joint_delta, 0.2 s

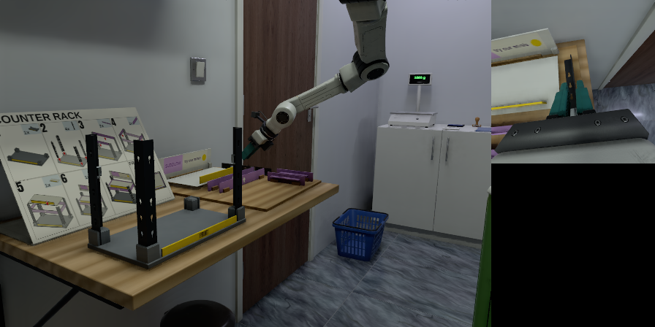R joints 75 63 -116 84 -132 20 20, 850 -134 73, 68 18 -71, 25 -97 0, 16. Torso joints 589. Base. Camera -191 927 318, 69 -70 -18, -71 -70 0

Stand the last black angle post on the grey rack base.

R476488506465503490498501 B500500500
